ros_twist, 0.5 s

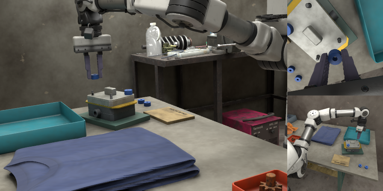R 785 -103 146, 1 -1 -100, 98 22 0, 24. Base. Camera 696 1056 328, -5 -97 -22, -100 6 -6

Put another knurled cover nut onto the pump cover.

twist: {linear: {x: 0.016, y: 0.021, z: -0.001}, angular: {x: 0.00, y: 0.00, z: 0.30}}
gripper: {position: 0.001}
cmd_vel: {linear: {x: 0.000, y: 0.000}, angular: {z: 0.000}}
